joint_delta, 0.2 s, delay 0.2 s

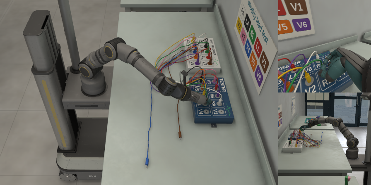R joints 31 36 -14 67 67 46 -13, 617 -277 931, 54 55 -64, 72 -70 0, 0, tips 15 31 88, 16 47 89, 5 36 62. Torso joints 358. Base. Camera 332 -1189 1917, -1 69 -72, 100 1 -1

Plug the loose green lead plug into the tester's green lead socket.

R496501503504502492498500t500499502i500502502m500500501 B500500500
